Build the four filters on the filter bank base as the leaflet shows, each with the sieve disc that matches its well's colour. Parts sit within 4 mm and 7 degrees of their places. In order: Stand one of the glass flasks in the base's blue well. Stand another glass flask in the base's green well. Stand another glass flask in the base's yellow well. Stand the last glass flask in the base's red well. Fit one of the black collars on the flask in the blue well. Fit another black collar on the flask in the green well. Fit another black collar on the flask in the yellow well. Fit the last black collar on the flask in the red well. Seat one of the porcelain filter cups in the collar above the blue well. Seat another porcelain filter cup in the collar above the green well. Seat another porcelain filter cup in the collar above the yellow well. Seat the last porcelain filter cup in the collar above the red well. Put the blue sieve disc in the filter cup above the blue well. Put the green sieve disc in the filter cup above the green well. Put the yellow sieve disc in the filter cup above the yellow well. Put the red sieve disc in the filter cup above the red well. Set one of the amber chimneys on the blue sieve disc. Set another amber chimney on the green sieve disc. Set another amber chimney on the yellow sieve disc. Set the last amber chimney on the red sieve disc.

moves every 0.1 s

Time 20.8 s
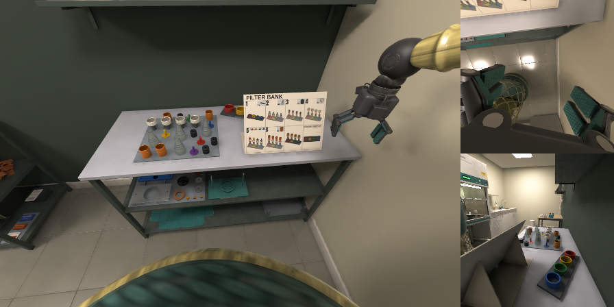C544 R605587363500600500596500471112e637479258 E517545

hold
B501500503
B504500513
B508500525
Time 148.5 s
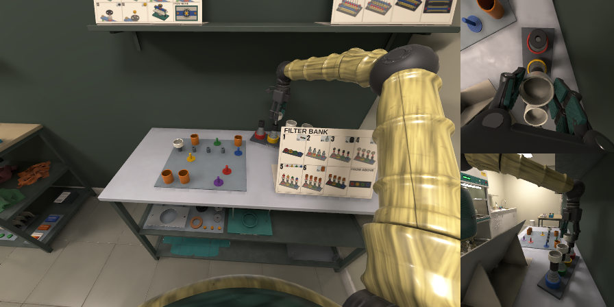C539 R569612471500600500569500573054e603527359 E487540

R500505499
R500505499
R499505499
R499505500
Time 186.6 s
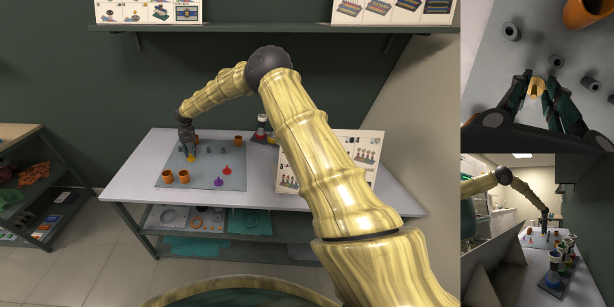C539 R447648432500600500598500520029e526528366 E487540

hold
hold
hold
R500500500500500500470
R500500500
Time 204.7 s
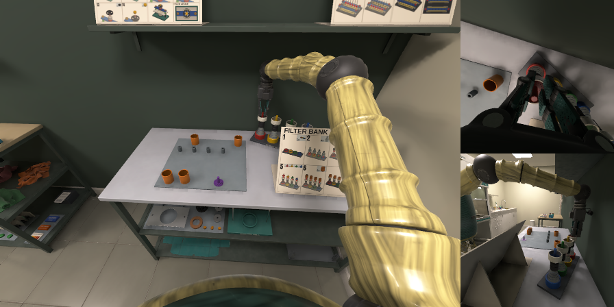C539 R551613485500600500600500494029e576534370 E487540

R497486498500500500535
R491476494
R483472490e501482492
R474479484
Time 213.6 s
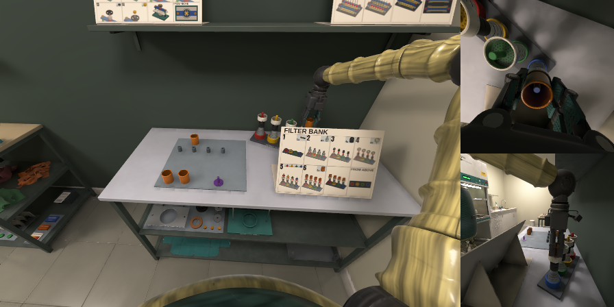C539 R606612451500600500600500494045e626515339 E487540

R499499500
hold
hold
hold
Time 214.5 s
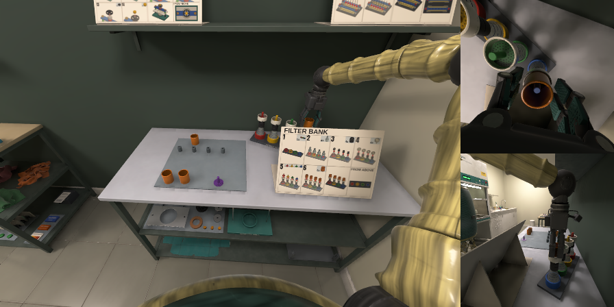C539 R606612451500600500600500494064e626515339 E487540

R499491499
R499484500
R498474500
R494468500
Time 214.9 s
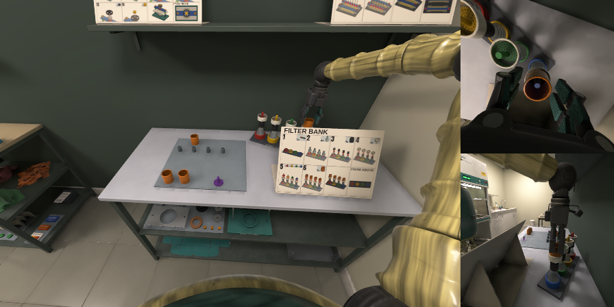C539 R606606451500600500600500494063e625513338 E487540

R480473501
R464483503e484491505
R452492505e479493510
R448498505e474493513
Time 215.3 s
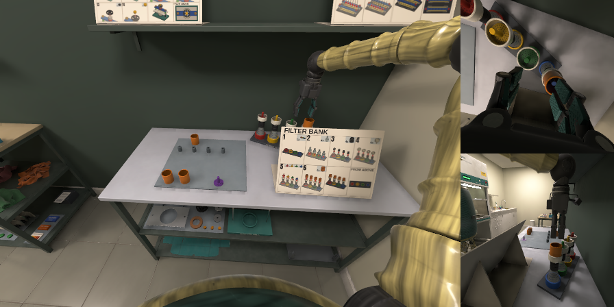C539 R593598452500600500600500494063e619508339 E487540

R447505505e472495514
R447510504e472499515
R447513505e472501516
R449513505e472502516
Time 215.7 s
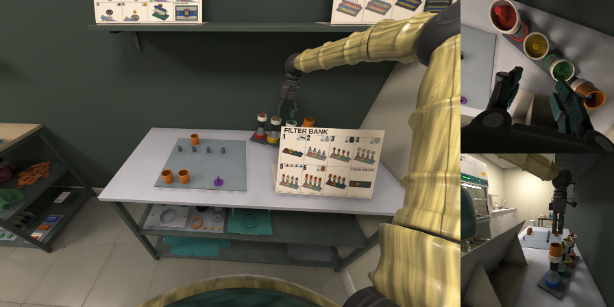C539 R570601455500600500600500494063e606507346 E487540

R449512505e470501515
R447512504e469503515
R447511505e469505515
R449513505e468506515
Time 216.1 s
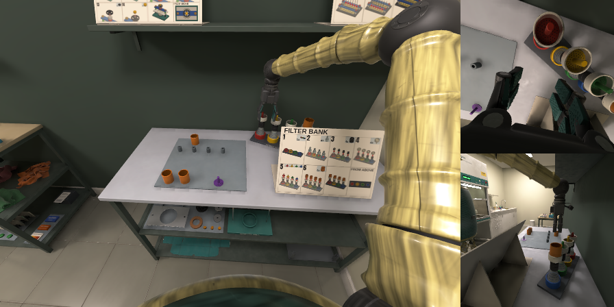C539 R548607457500600499600500494063e592509353 E487540

R449513505e467506514
R449512505e466507513
R448512504e465509513
R447512504e464511512
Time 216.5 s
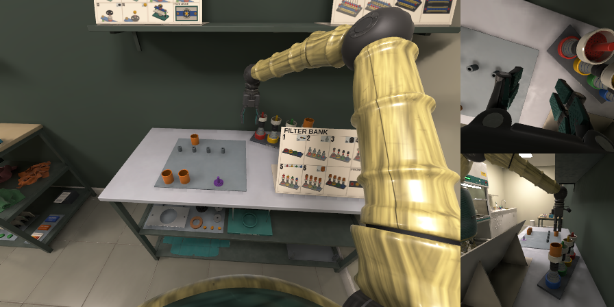C539 R526613459500600499600500494063e577512359 E487540

R448513505e464513512
R448513505e463513511
R448512505e463514510
R449512504501500500500e463516509
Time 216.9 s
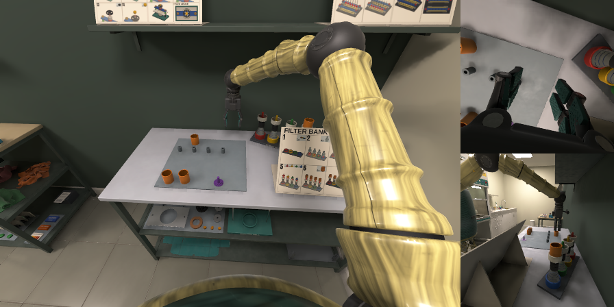C539 R503618461500600499600500494063e560518365 E487540

R448513504e461518508
R448513505e461521508
R448513505
R449512505
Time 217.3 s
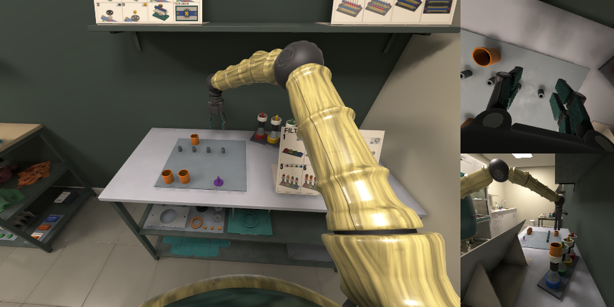C539 R481624463500600500600500494063e543527368 E487540

R449512504
R449513504
R452514504
R458514504
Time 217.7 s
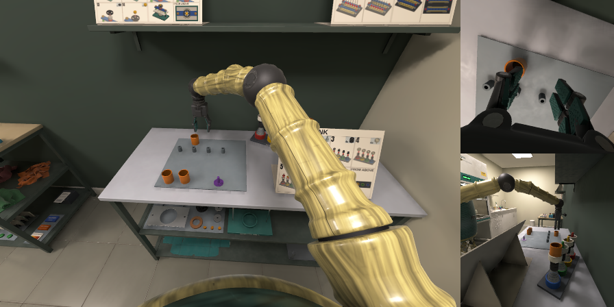C539 R459630465500600499600500494063e524540369 E487540

R467514503
R476513502
R486511501
R493508501
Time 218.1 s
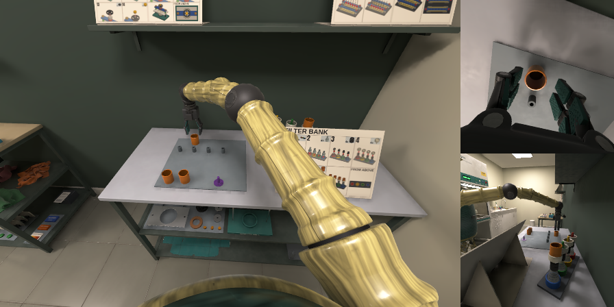C539 R448635466500600500600500494063e513551369 E487540

hold
hold
R500499500
hold
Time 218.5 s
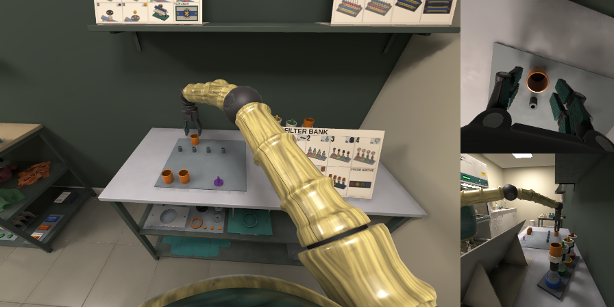C539 R448636467500600500600500494063e512552369 E487540

hold
hold
R501500500
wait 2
R500500500
hold
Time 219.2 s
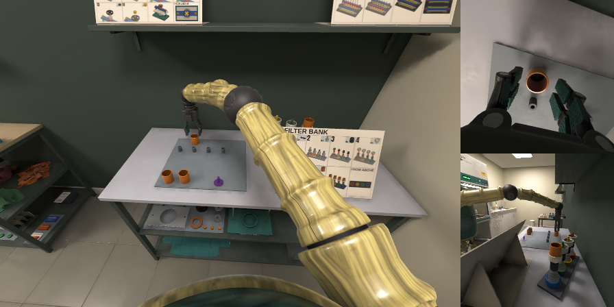C539 R448636467500600500600500494063e513552369 E487540

hold
R500509499
R501518499
R501524499
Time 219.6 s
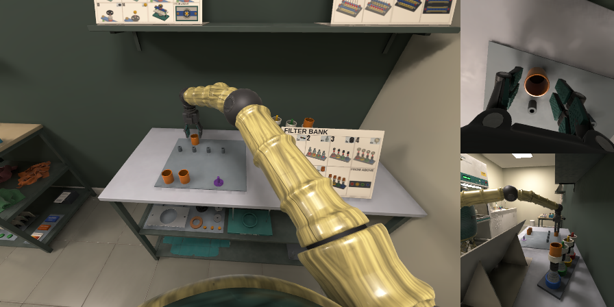C539 R448642467500600500600500494063e512554369 E487540

R500522500e502514503
R499518499
R500511499
hold
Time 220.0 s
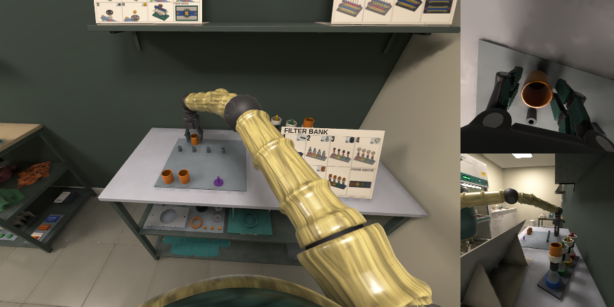C539 R448648466500600500600500494063e513559370 E487540

R500501499
hold
hold
R500500500500500500475
hold
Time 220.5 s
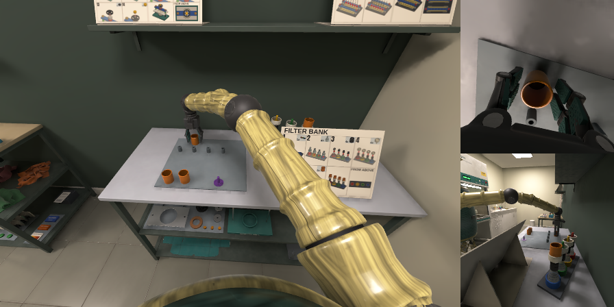C539 R448648466500600500600500494057e513559370 E487540

hold
hold
R500495500
R501488500
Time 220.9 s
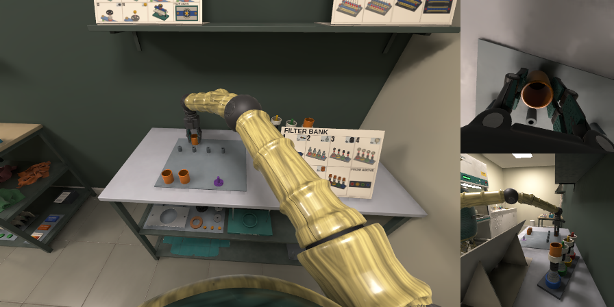C539 R448648466500600500600500494045e513559370 E487540

R511481499500498500500
R526477499500497500500
R540476499500496500500
R547478498499496500500
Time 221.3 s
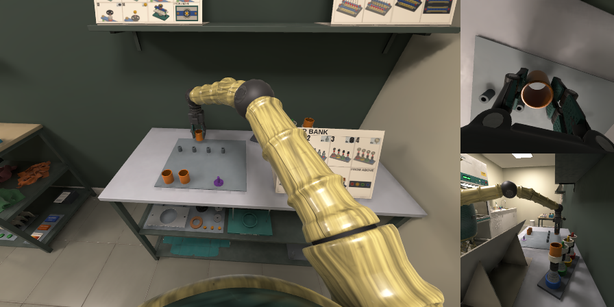C539 R458639466500600501600500498045e522546371 E487540

R550479497499495500500e546467501
R550480497499495500500
R550480498499495500500
R550479498500495500500
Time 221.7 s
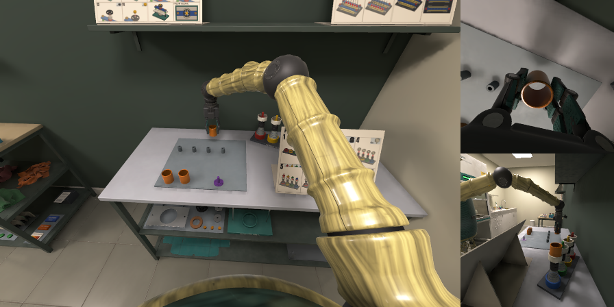C539 R480630465500600500600500506045e541532370 E487540

R550480498500496500500
R551480498499496500500e541481494
R550480498499495499500e540484493
R550480498499495499500e539485492
